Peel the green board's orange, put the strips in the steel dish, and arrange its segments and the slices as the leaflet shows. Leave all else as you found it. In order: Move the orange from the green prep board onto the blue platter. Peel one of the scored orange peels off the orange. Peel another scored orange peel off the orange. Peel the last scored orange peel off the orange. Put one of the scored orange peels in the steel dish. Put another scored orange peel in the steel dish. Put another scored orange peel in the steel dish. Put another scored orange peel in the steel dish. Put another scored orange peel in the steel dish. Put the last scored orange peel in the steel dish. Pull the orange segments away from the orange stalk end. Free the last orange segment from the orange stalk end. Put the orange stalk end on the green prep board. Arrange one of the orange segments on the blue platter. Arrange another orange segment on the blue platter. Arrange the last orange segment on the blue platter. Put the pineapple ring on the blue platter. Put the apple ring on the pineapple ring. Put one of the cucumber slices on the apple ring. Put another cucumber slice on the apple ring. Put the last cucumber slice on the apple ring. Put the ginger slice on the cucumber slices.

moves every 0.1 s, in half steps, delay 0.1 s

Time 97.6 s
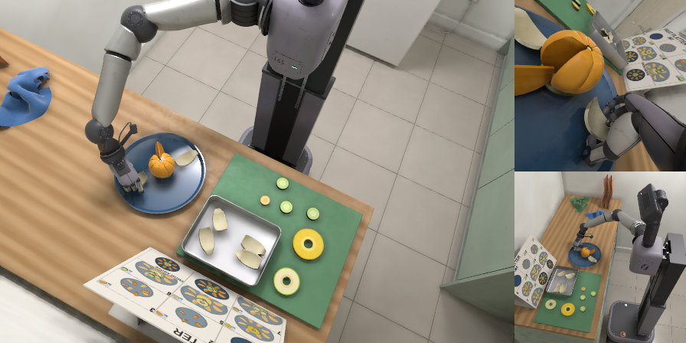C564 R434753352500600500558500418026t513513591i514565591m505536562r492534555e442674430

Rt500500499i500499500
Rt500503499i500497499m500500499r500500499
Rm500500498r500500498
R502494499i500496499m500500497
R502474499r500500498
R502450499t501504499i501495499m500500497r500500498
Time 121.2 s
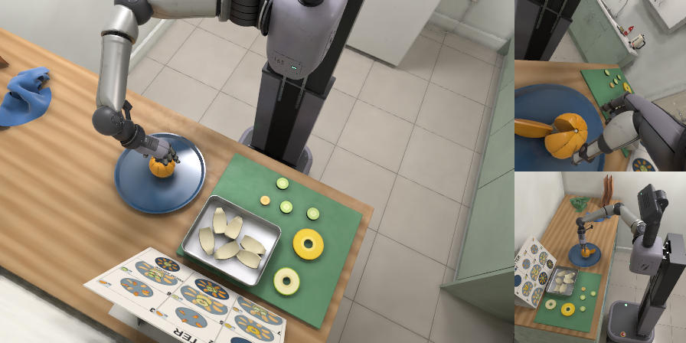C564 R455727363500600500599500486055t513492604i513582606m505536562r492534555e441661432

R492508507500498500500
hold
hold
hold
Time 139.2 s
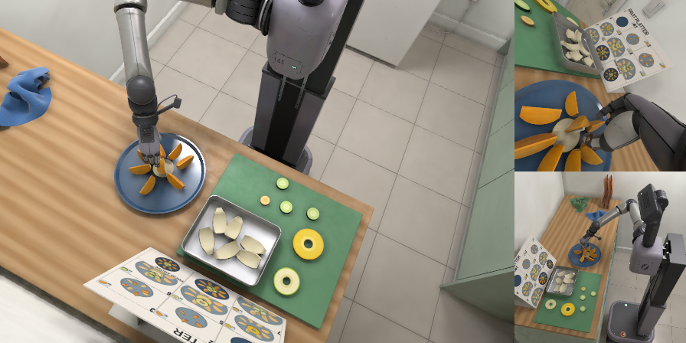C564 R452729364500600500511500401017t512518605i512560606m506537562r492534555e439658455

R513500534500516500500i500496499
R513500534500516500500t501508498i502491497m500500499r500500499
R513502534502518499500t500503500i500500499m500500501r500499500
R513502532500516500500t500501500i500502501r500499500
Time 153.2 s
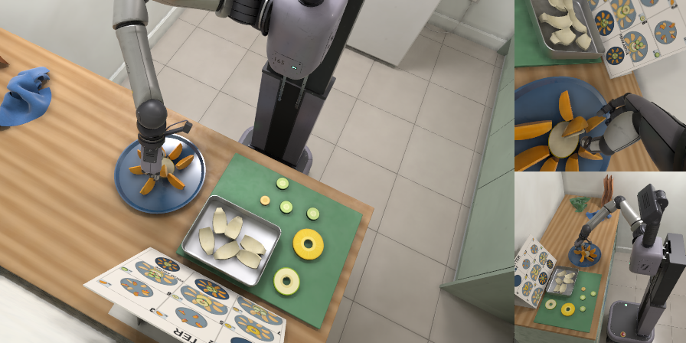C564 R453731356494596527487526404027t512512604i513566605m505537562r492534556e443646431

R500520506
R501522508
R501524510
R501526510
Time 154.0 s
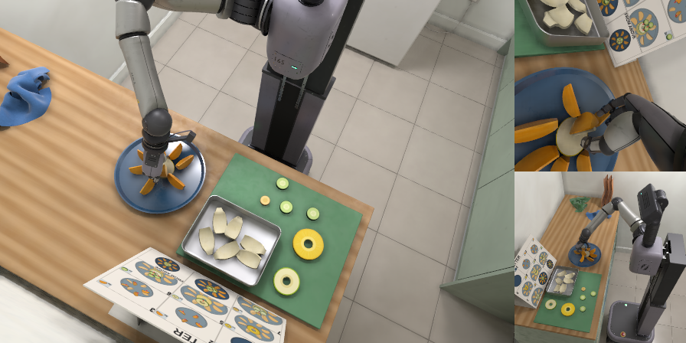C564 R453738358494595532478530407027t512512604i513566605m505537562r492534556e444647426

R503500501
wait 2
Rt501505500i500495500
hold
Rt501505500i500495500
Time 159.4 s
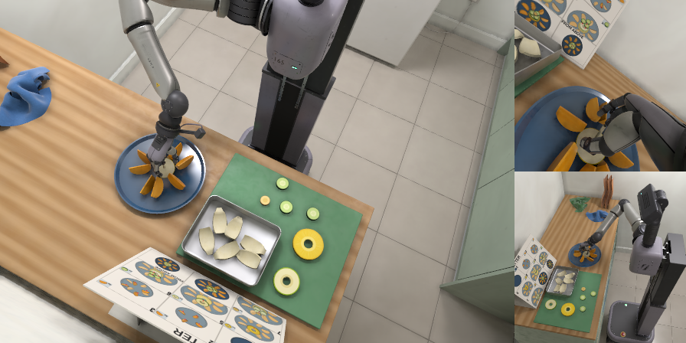C564 R458738360514598489434501425029t513511604i513567605m505537563r492534555e439656442

hold
hold
hold
R502486499t500506500i500492500
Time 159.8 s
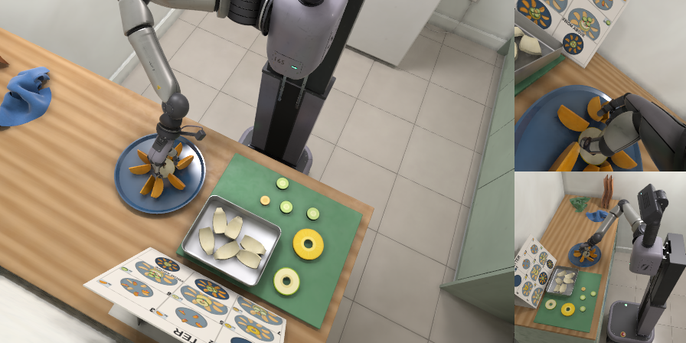C564 R458739360514598489434501425028t513511604i513567605m506537562r492534555e439657440

R502470499i500489500
R501458502501498502500i500495500
R497454505502496506500t500504500i500495500
R493462511505494509500t500504500
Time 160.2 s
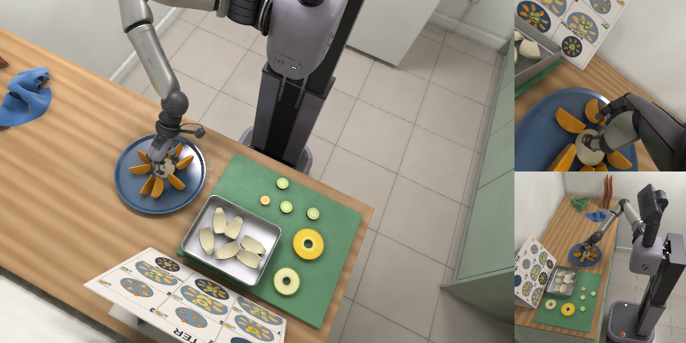C564 R458734360513599489435500424019t513517604i513559606m506537563r492534555e439655443

R487470513508490512500
R484480516511488513500t500504500
R482484516513488515500t500505499i501494498m500500499
R483488518513488515500t500502500i500500499m499500500
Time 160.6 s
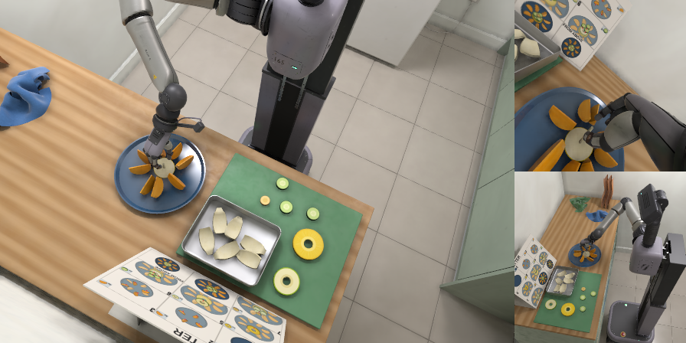C564 R456731362508599494438500421014t513521604i513557605m506537563r492534555e440653445

R485488518511488515500i500501500
R487492513508490510500
R494496508
hold
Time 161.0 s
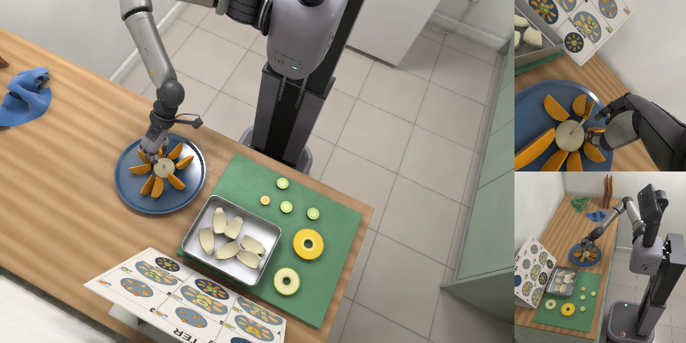C564 R453729364501600499443500418012t513522604i513556605m505537562r492534555e440652447

hold
hold
R509502489515500508500
R515506480528500516500
R520510472539500521500
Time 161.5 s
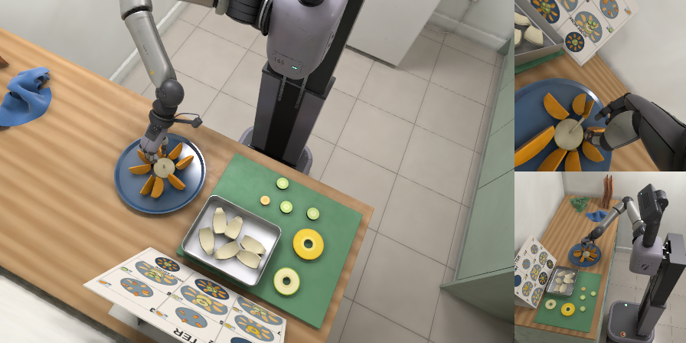C564 R453729365500600501444501417012t513522604i513556605m505537563r492534555e440651446

R522514470539500523500
R516518480529500518500
R510524492518500511500
R503526503
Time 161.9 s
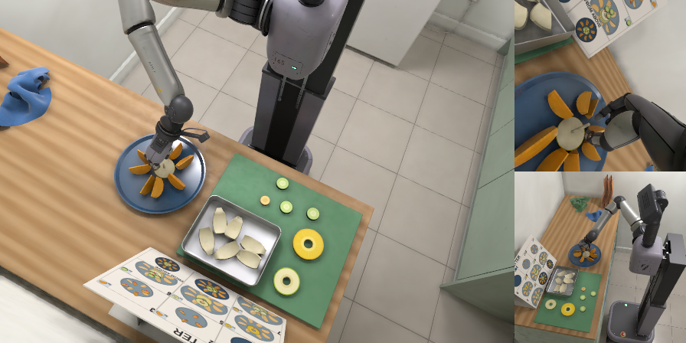C564 R455731361489597520443511418012t513522604i513556605m505537563r492534555e444645429

R501526508
R500518506
hold
hold
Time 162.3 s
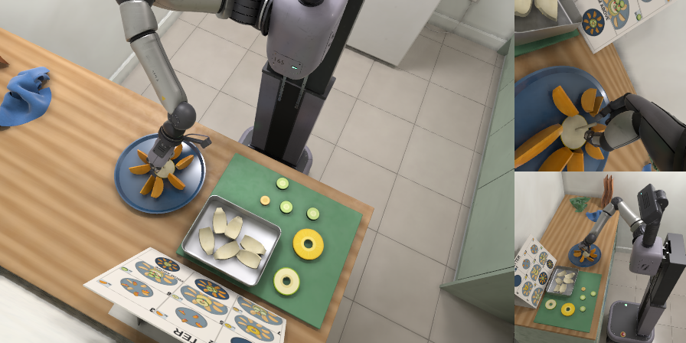C564 R455735362488596524443512419012t513522604i513556605m505537563r492534555e445646426

R502500499
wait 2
Rt500504500i500496500m501500500
hold
Rt500504500i500496500
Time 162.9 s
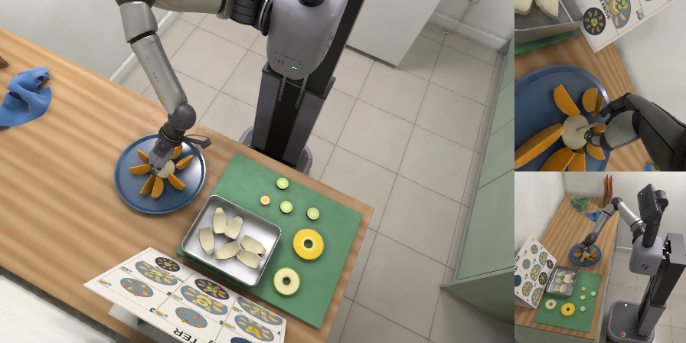C564 R455736362488596524443512419011t513523604i513556605m505537563r492534555e445646425

Rt500504500i500496500
Rt500504500i500496500
Rt500504500i501495500
Rt500504500i501495500
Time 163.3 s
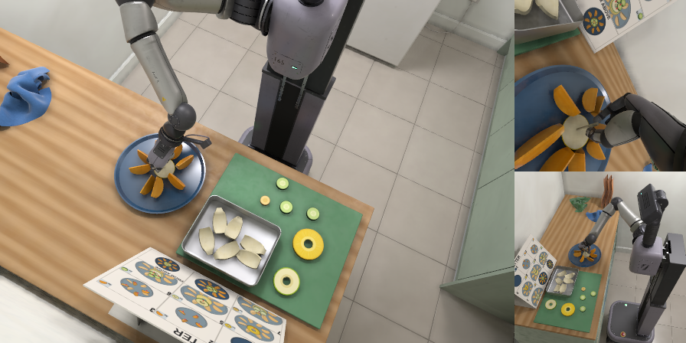C564 R455736362488596524443512419004t513528604i513551605m506537563r492534555e445646425

Rt500504500i501495500
Rt499504500i500495500
Rt500501500i500498500
Rt501505498i501495497m500500499r500500499
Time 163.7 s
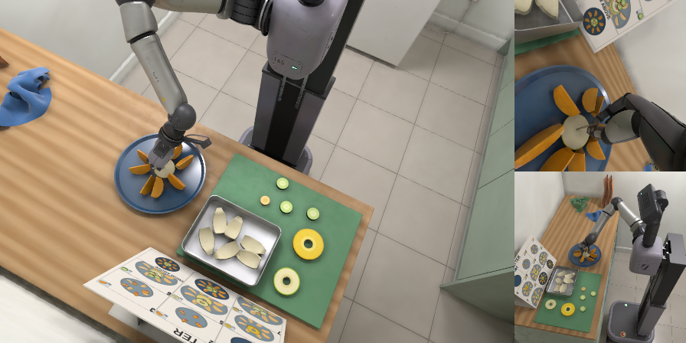C564 R455736362488596524443512419000t513531605i514546606m506537563r492534555e445646425

Rt502508497i502491496m500500497r500500497
R502494499i501493496
R505482496t501510497i501491497m500500497
R506472494m500500497r500500498
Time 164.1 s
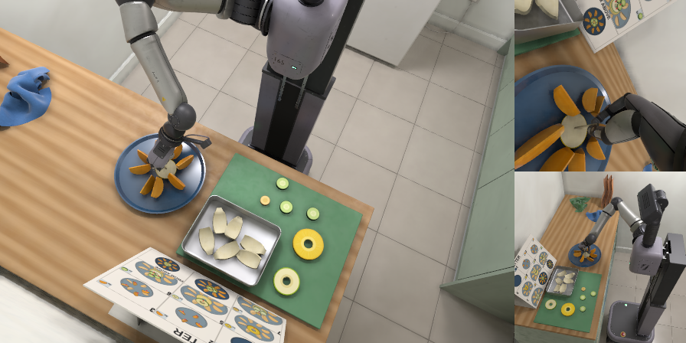C564 R455736362488596524443512419000t513532604i514545605m506537560r492534553e445646425

R508464493r500500498
R506462494m500500497r500500498e499488511
R506458492
R506454494m500500497r500500498
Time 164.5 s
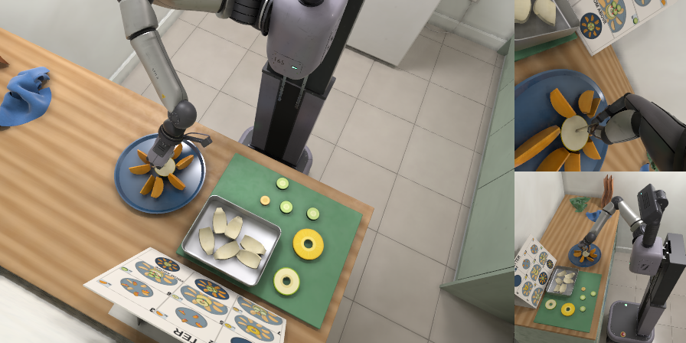C564 R456732361487596523443512419000t513532604i514545606m506537557r492534551e445644426

R509448497
R533450498497500499500
R575462496492500494500m500501498r500501498
R616476495487500492500
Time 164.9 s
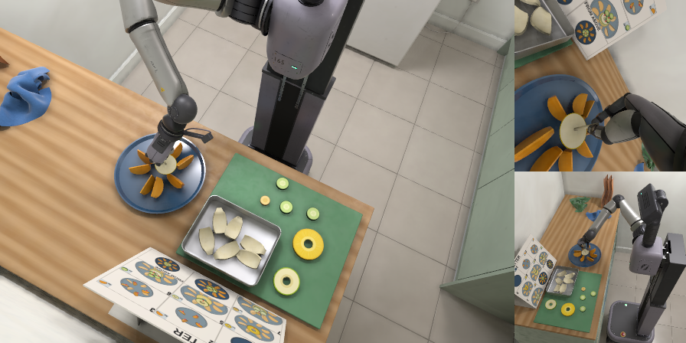C564 R457724360488596523443512419000t513532604i514545606m506537554r492534549e445642428

R647488493482500491500e524490446
R663494495480500490500e535496427
R669498495480500490500r500501500e543500414
R671498494479500488500e556500403
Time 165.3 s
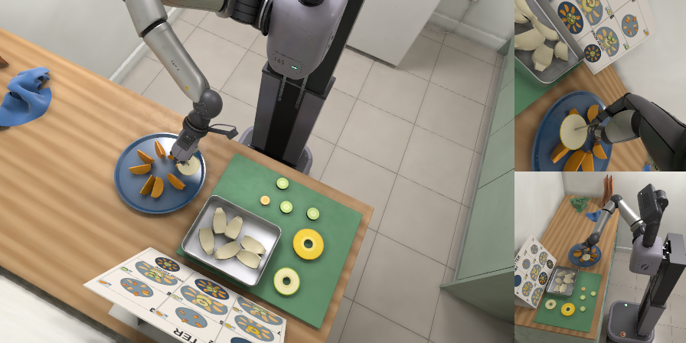C564 R476722359492598515443508418000t513532604i514545606m506538553r492535547e449639421

R673500495481500487500e568504395
R659508496482500489500e572512398
R632524496486500490500e567524410
R592542499489500493500e554536427
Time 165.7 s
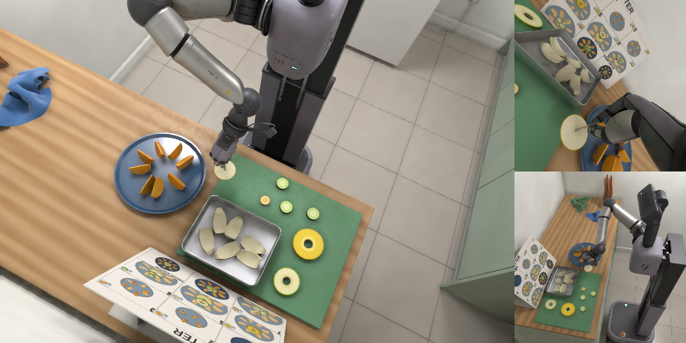C564 R502722358497600505443503418000t513532604i514545606m506538553r492536547e458639406

R554558499e535542446
R525564500e522546463
R508566499
R503552501
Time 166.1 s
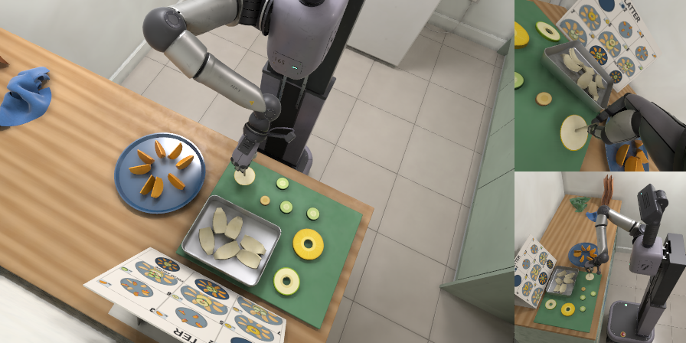C564 R513729357500600501443501418000t513532604i514545606m506538553r492536547e465645396

R501534502
hold
hold
hold
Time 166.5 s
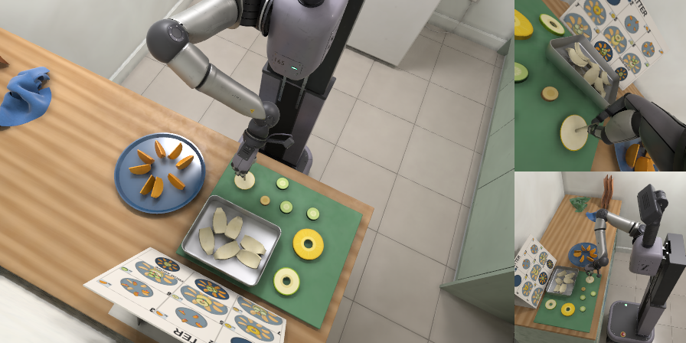C564 R514736357500600500443501418000t513532604i514545606m506538553r492536547e466650394

R502500499
hold
Rt500504499i501495499
Rt500501500i500500501
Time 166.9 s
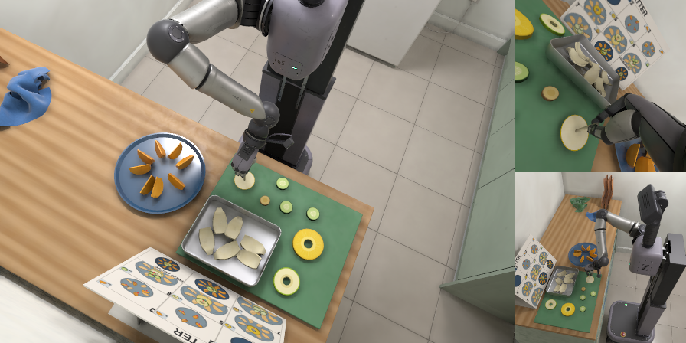C564 R514736357501600500443501418000t513532604i514545606m506538553r492536547e467650394

Rt500499500i500501500
Rt500497500i499503500
Rt500497500i499506500
Rt500493499i498512499m500499502r500499502
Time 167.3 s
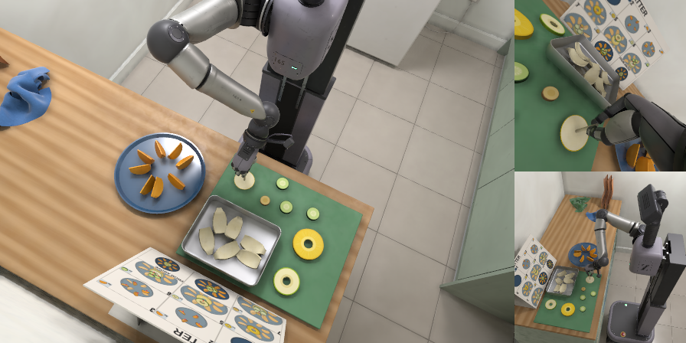C564 R514736357501600500443501418000t513529605i514545606m506538553r492536547e467650394

Rt500487499i499518498m500500505r500499504
Rt500490500i499512498m500499504r500498505
Rt500494500m500499506r500499505
Rt500499500m499500505r500499504
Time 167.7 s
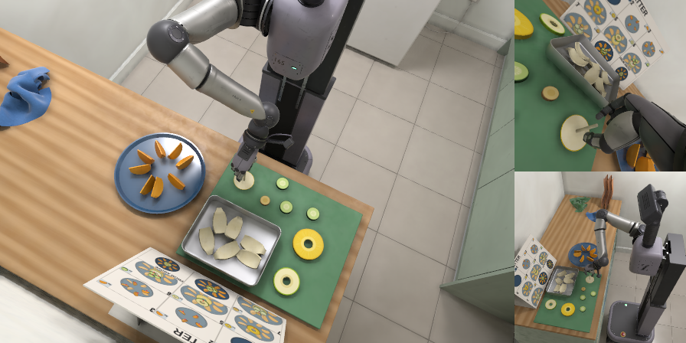C564 R514736357501600500443501418018t512518604i512560605m506537557r492534552e467650394

R503492501m499500504r500500503
R503482501
R502472499m500500501
R500466500m500500501
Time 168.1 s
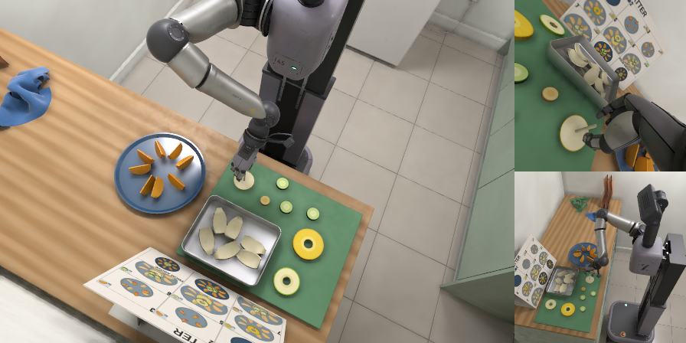C564 R514735357501600500443501418018t513518604i512561605m505537561r492534555e467649394

R500470500
hold
R503490501
hold
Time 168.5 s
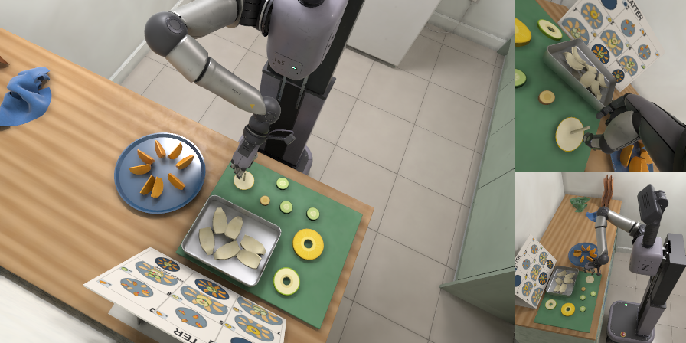C564 R514731357501600500443501418018t513518604i512561605m505536562r492534555e466646396

hold
hold
R480500503497506497500t500495500i500505500
R451504506491514492500t500486500i500513500
R413506510485526486500t500480500i500519500
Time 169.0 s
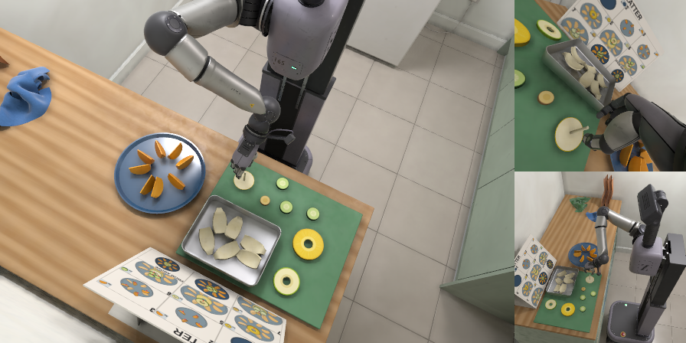C564 R513731357501600500442500418022t513516604i512564605m505537562r492534555e466646396

R380510514480534479500
R358510518475542475500e399528626
R346512519474546473500
R341514521472548472500
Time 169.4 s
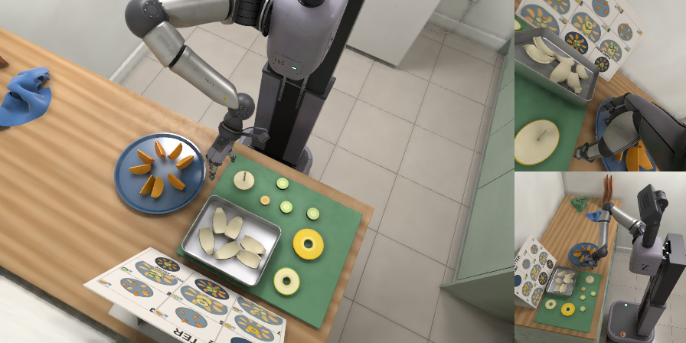C564 R495732358511599488429499430048t512498604i512581605m505537562r492534555e454647408

R341514521472548472500
R341514521472548473500
R341514521472550473500
R340514519474550473500
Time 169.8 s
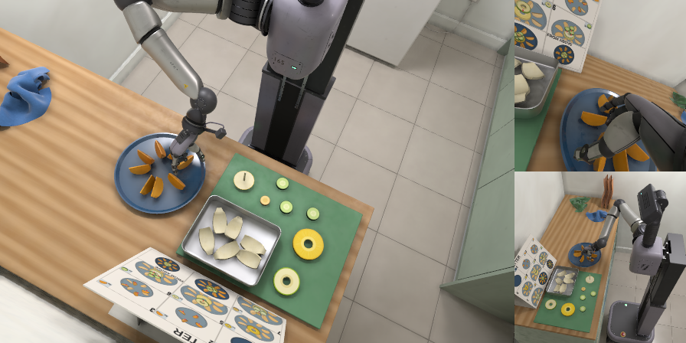C564 R470734361521593470414503450049t513497604i512581605m505537562r492534555e441654432

R342514519474548473500
R356514518475544475500
R377512516479538480500
R408508514484530484500
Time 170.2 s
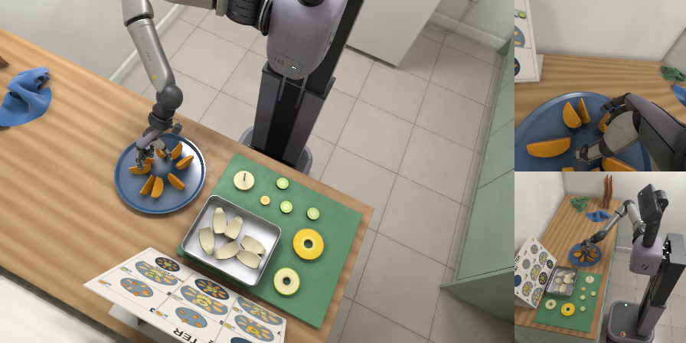C564 R447736363524585452405511472049t513497604i512581605m505537562r492534555e439659451

R437504508488520489500
R464500506
R484500501
hold
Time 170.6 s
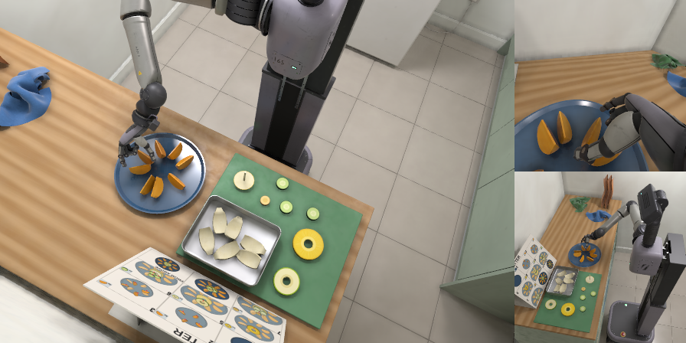C564 R437737364524580445403516482049t513497604i512581605m505537562r492534555e439662457

R500500500500502500500
R502498499
hold
R502500499
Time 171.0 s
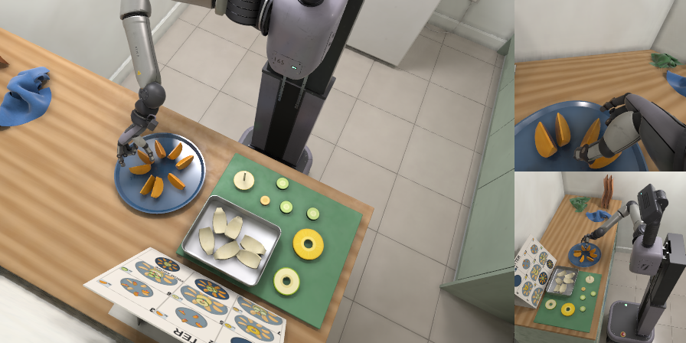C564 R436737364523580444403516482049t513497604i512581605m505537562r492534555e439662457

R502514499501498497500
R502528499501498496500
R502538499
R502538499
R503536501
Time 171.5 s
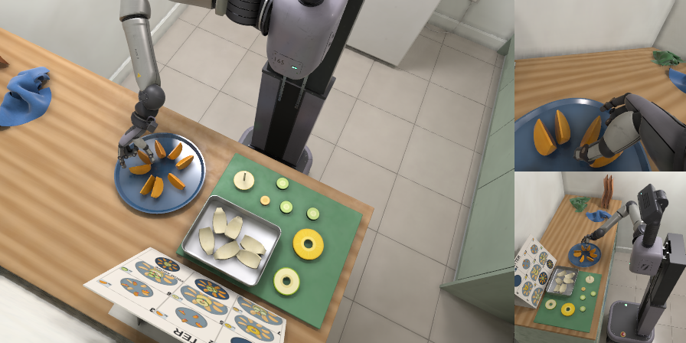C564 R436740364525579445403518482049t513497604i512581605m505537562r492534555e439662456

R503532501
hold
R502512499
R502504499
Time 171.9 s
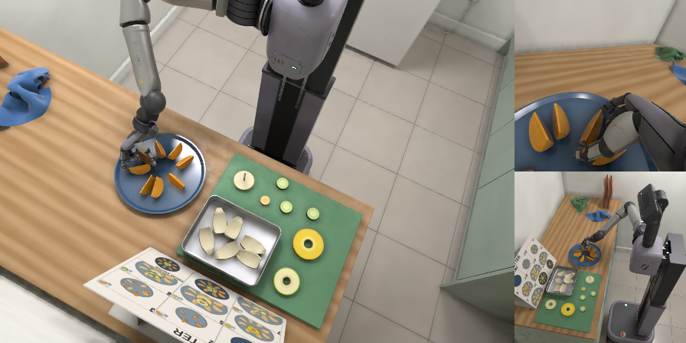C564 R436746364525579445403518482049t513497604i512581605m505537562r492534555e439664453

hold
hold
hold
Rt500507500i500493500
hold
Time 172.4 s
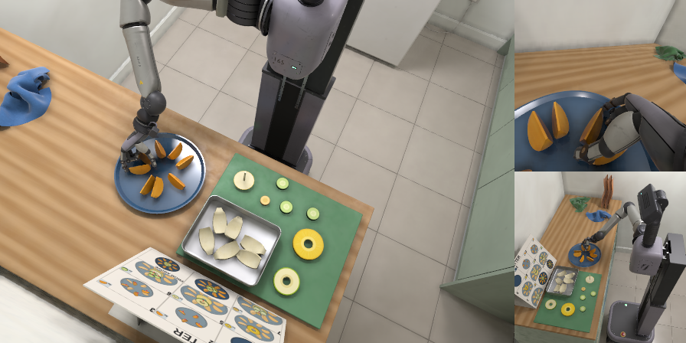C564 R436746364525579445403518482049t513497604i512581605m505537562r492534555e439664452

Ri500494500
Rt500506500i501494500
Rt500500501i501494500
Rt500504501i501496501
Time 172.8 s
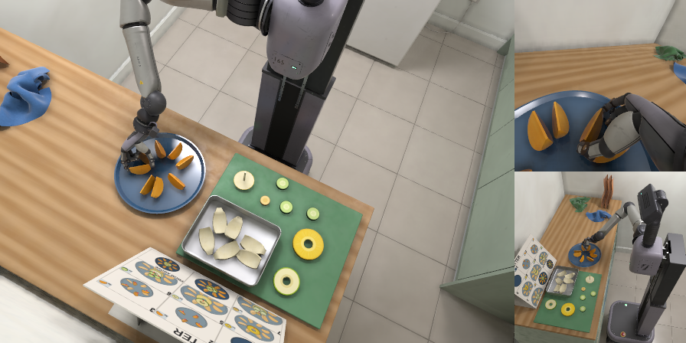C564 R436746364525579445403518482039t513504604i513574605m505537562r492534555e439664452

Rt500509500i500493500m500500498r500500498
Rm500500497
R502488499502500499500r500500497
R499470498504498501500m500500497
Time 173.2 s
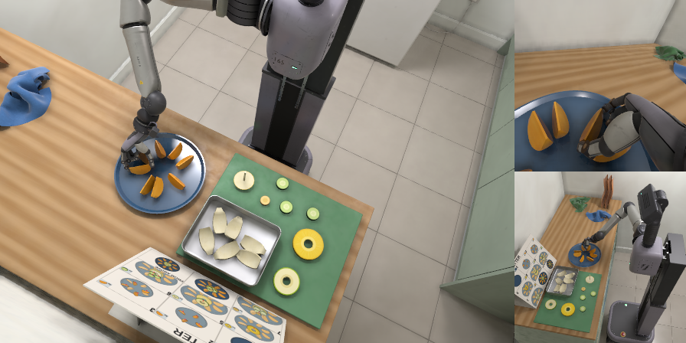C564 R436746364525579445403518482037t513505604i512573605m505537560r492534554e439664452

R497458492519494506500r500500498
R495460485544488517500i501493500m500500497r500500498
R494470477568482526500
R492482471584480531500t501506500m500500497r500500498
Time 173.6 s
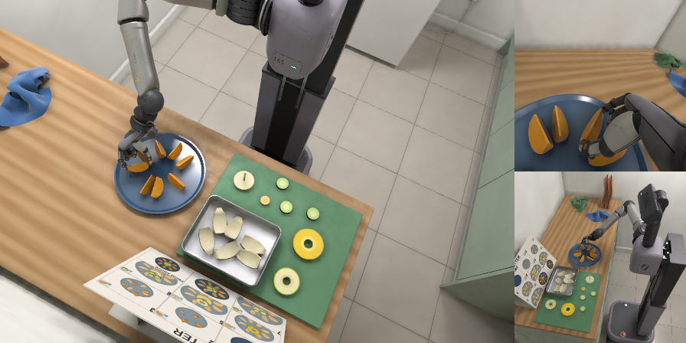C564 R435741363523586455403516481037t513505604i513573605m505537557r492534551e439661451

R492488469591478533500
R492492469592480535500
R492494471592482537500i500493500m500501499r500501499e562476336
R494496470591482539500e574500341
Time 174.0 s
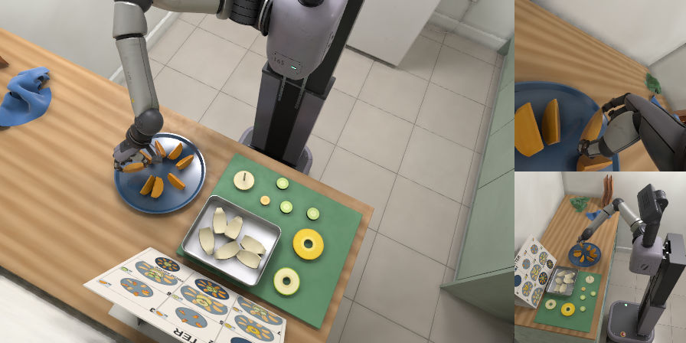C564 R433741360509600501403509476037t513505604i513573605m505537554r492534549e443650429

R497504472589484538500e581526351
R499514473581486534500e580552368
R501518478564490527500e570556399
R504514486
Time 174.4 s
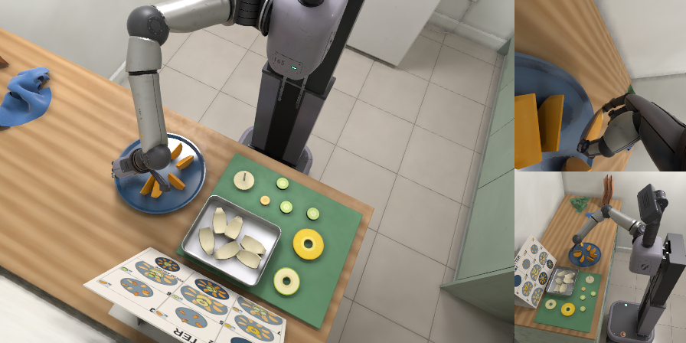C564 R431741357488588546405502470038t513505604i513573605m505538554r492535549e454652406

R503508495518496509500
R502502499506498504500
hold
hold
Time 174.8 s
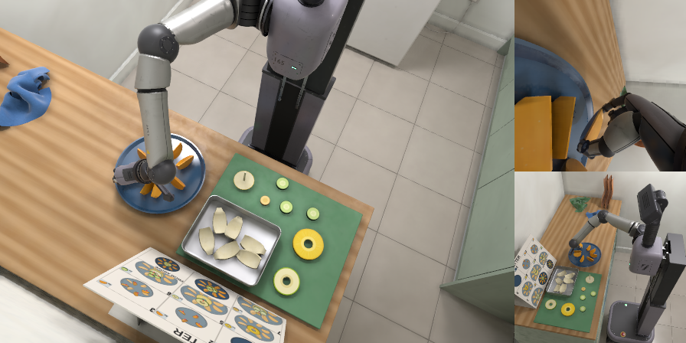C564 R431743356482581555405501468038t513505604i513573605m505538554r492535549e460657398

hold
R503510501
R503524501
R504530499
R506528494
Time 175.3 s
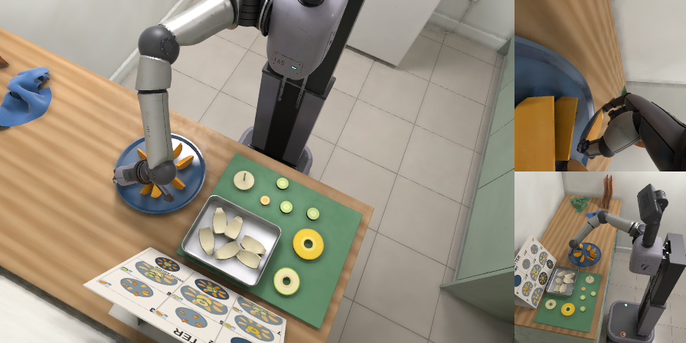C564 R431744356482581556405500468038t513505604i513573605m505538554r492535549e460658398

R507524489
R507520489
hold
hold
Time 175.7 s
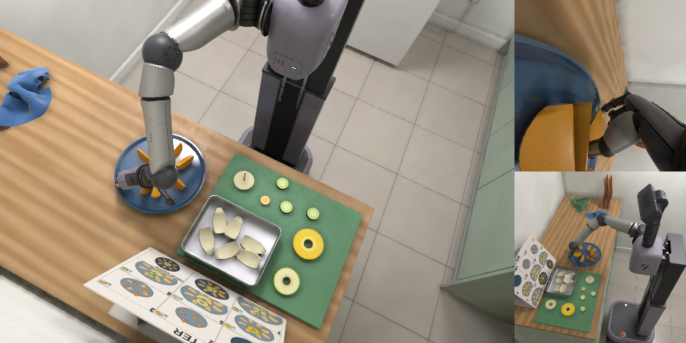C564 R431748355482581556405500468038t513505604i512573605m505538554r492535549e462662396

hold
hold
Rt500505500i500495500
Rt500502500i500498500
Rt500499500i500501500
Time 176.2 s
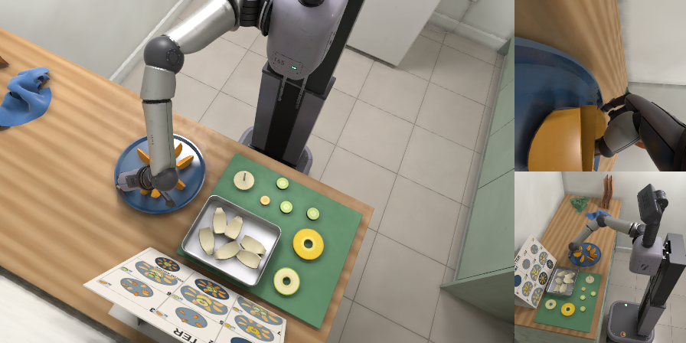C564 R431749355482581556405500468038t513505604i512573605m505538554r492535549e462663395

Rt500498500i500502500
Rt500497500i500503500
Rt500496500i500504500
Rt500495500i500506500m500499504r500499503
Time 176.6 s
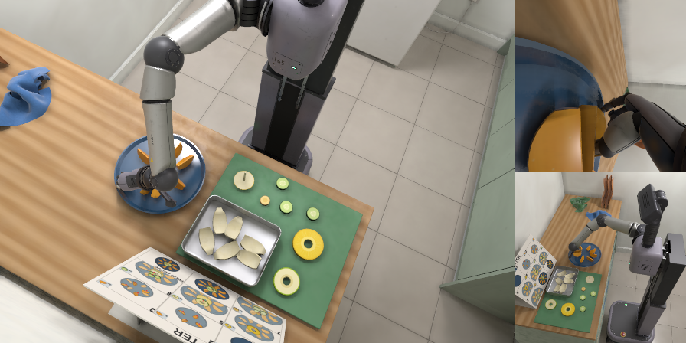C564 R431749355482581556405500468041t513503604i512575605m505538554r492535549e462663395

Rt500497500m500499506r500499505
Ri501506500m500499506
Rm500500504r500500504
R500498500i501506499m500500503
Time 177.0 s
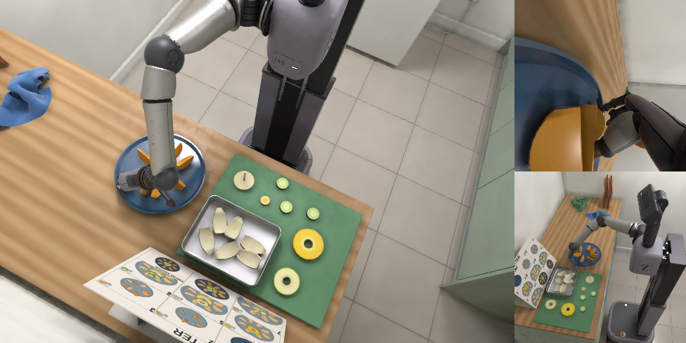C564 R432749355482581555405500468046t513498604i512577606m505536559r492534553e462663395

R500484500
R501470502496504499500i501507499
R504460513477518495500i501506499
R509460528454536490500i500501500e450446559
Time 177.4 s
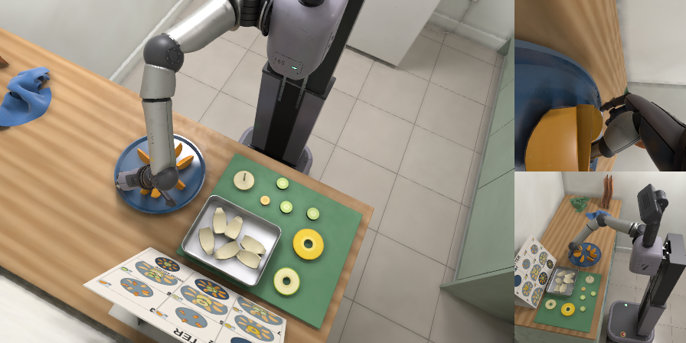C564 R431748355482581555405500468048t513498604i513582605m505536562r492534555e462661396

R514464542437550487500i500497500e435442585
R514472548426558487500e430450601
R516478549420562489500
R519482551420562493500
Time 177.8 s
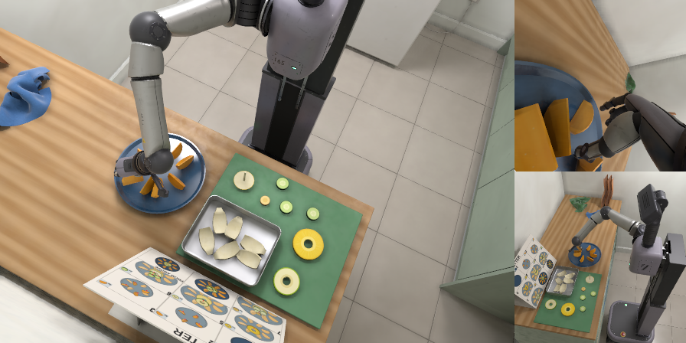C564 R433743359496594533401500489048t513499604i513581605m505536562r492534555e454653406

R521484550419564497500
R523486549421564503500e459492598
R523488543430558506500e468504580
R521490537440550509500e477510563
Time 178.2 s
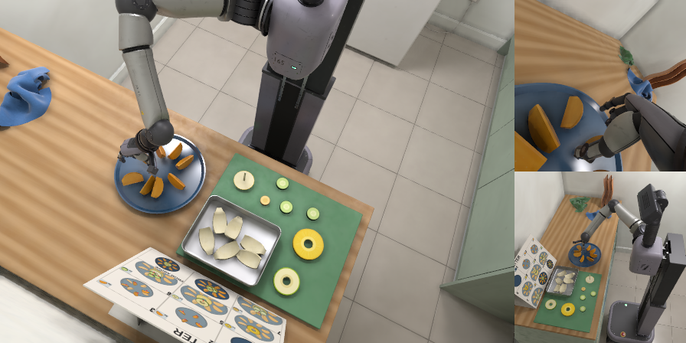C564 R436741365503600491402505522047t513498604i513581605m505536562r492534555e446649422

R523494530449544511500e474544561
R522496522457536510500e470590575
R517496520465532508500
R506494519469528508500
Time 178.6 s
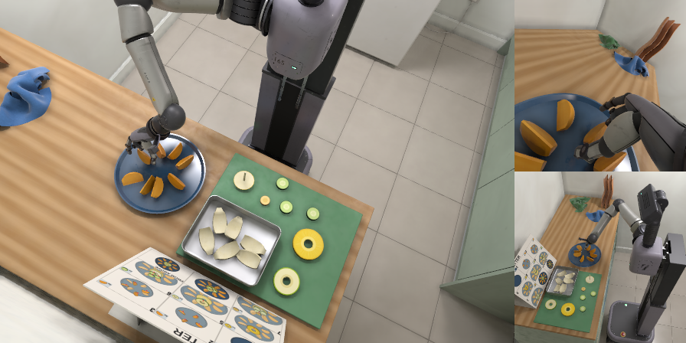C564 R439740369493592463410510543048t513498604i513581605m505536562r492534555e441654432

R502492518473526509500e496624577
R504494518476524510500e507630573
R502494518476524510500e518622566
R499494517480520509500e520594553
